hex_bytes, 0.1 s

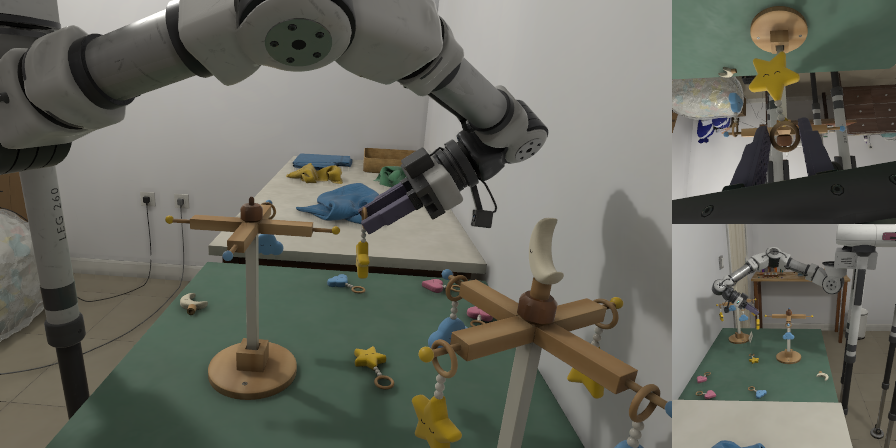R 57 186 622, -81 58 3, 6 14 -99, 31. Base. Camera 456, 1 30 95, 100 -5 0

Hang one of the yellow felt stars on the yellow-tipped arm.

81E80F85081E7F28A0FFF800800800
